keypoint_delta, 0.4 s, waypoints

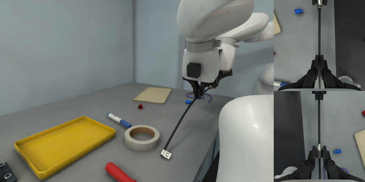R 316 130 615, -31 92 -23, -75 -9 65, 18. L 211 134 494, 20 93 31, 76 5 -65, 5. Camera 1115, 0 26 96, 100 0 0

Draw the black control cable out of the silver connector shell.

R498430500489499512516503488 L490430490496501501504502495
